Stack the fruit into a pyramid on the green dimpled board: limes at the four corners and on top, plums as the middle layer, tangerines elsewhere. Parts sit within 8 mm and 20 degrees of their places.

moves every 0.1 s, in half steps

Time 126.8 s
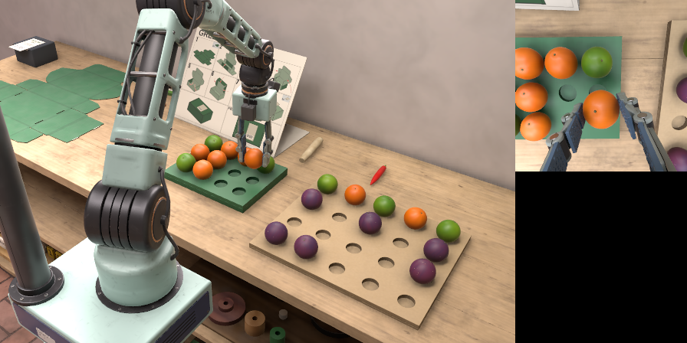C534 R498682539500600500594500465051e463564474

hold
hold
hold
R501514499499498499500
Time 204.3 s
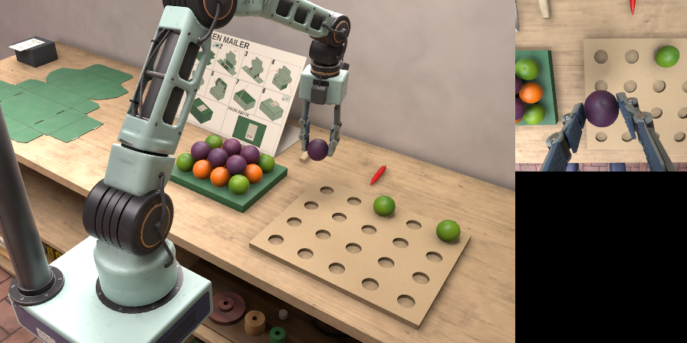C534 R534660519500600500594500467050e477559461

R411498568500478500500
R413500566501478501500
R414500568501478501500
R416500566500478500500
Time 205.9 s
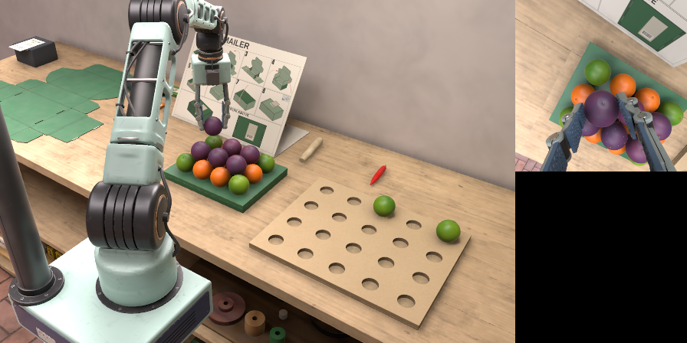C534 R471672568500600500598500518050e456576486

hold
hold
R503516500
R504532501499500499500
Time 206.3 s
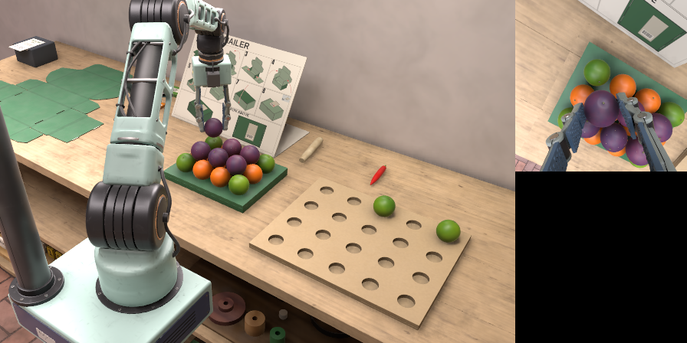C534 R471675568499600500598501517050e456576486

R504540501
R503540500
R501536499
R501524501
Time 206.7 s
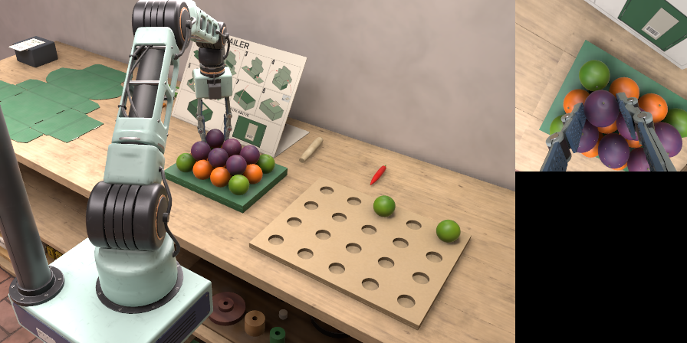C534 R472683568500600500598500517050e456579488

R500514500
R500506500501500499511
R500502500
hold
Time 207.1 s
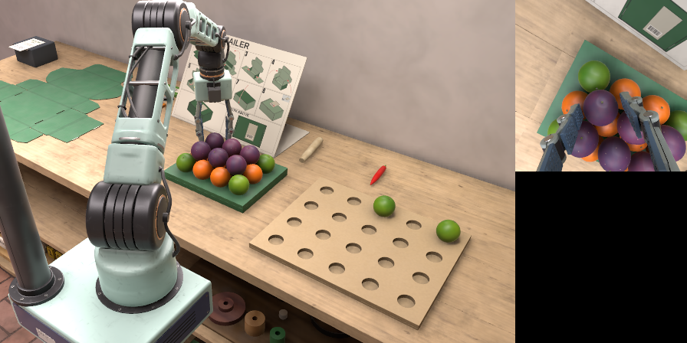C534 R472684568501600500598499518062e456580488

hold
hold
hold
R500478500
R501456499
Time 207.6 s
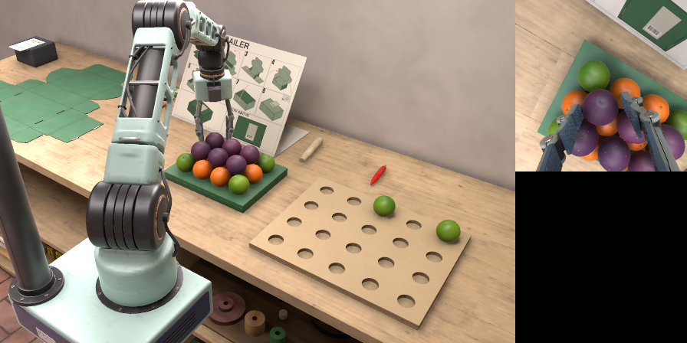C534 R472683568500600500598499517062e456579488

R515440490
R535438481497504500500
R558452467497512500500
R578470458500518500505
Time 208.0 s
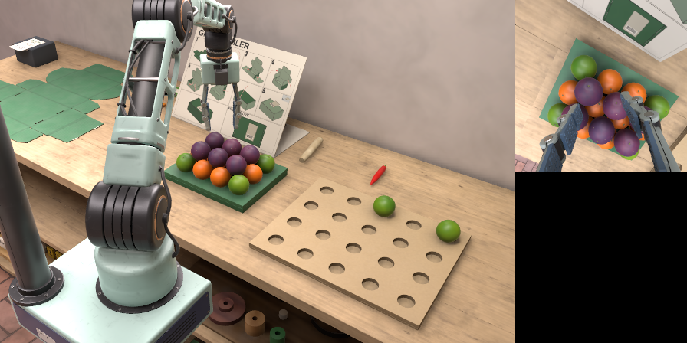C534 R479670564501600500599499513062e459573483

R588490451500522500500
R589502449500526500500
R593510448500530500500
R589508449500528500500e526492486
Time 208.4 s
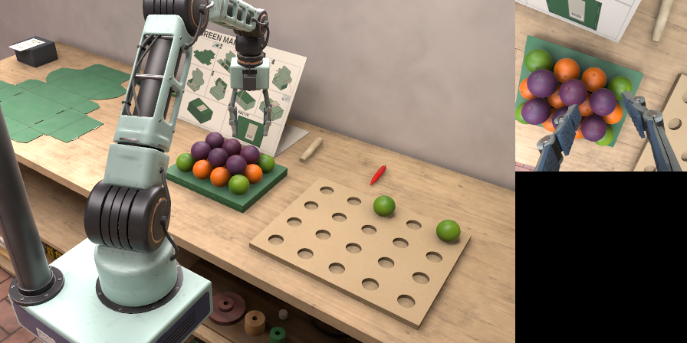C534 R499670553500600500600500494067e466568477

R592510449499528499500
R590510448499528499500
R590510448500528500500
R592508449500528500500
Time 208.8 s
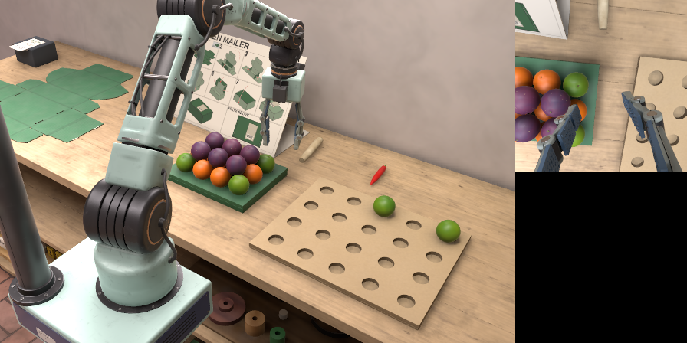C534 R519672541500600500596500473067e473568474

R591510451500528500500
R589510449500528500500
R590508448499528499500
R592508449499528499500
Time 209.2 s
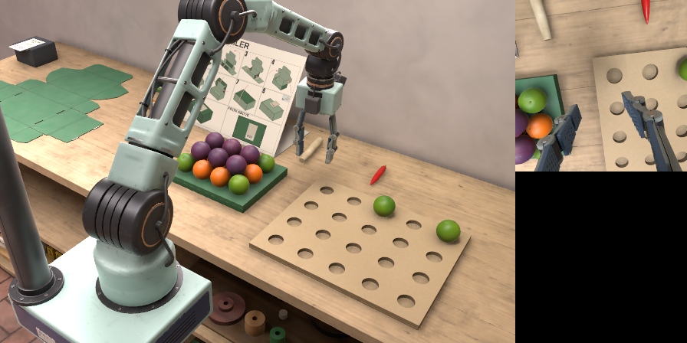C534 R539674530500600500588500452067e482570472

R589512452500528500500
R593512448500530500500
R589516449500528500500
R588520451501526499500
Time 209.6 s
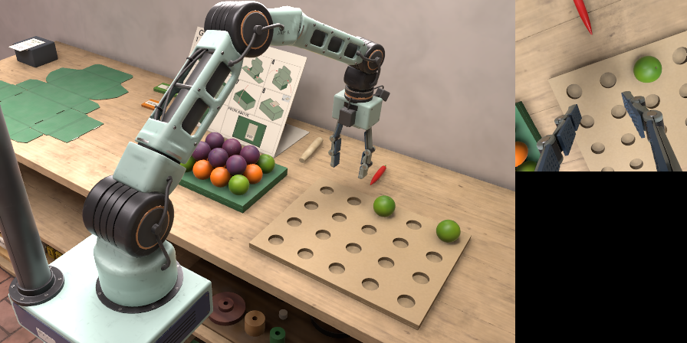C534 R559676518499600499575500434067e493576471

R585526451500524497500
R578530455499520499500
R563528466500514500500e537538499
R545524476501508499500
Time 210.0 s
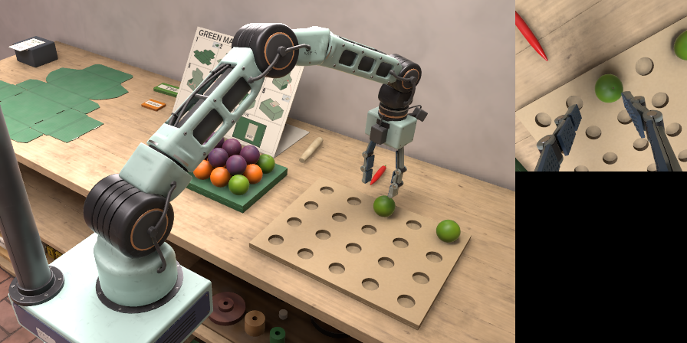C534 R576683509499600499565500424067e503584469

R519512488
R506504497
hold
hold
